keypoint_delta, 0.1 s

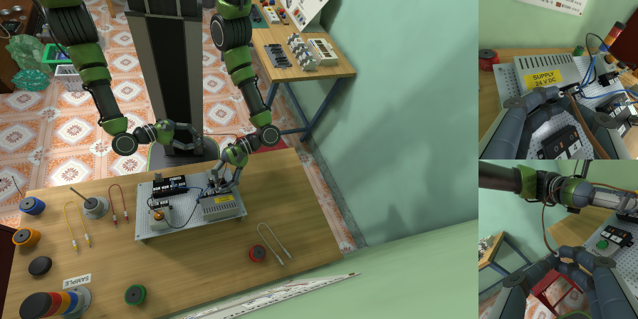R -61 668 466, 95 30 2, -8 32 -94, 0, tips 0 -6 145, 12 10 146, -12 0 143. L 30 688 293, -36 49 -79, -93 -21 30, 0, tips 0 7 143, 12 -7 146, -12 3 142. Base. Camera 801, 12 86 51, 99 -13 0

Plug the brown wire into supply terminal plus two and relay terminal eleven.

R501500499499500500499500500t500515492i500483492m500494496 L500503496497501502505502500t500477487i500529481m500514491 B500500500
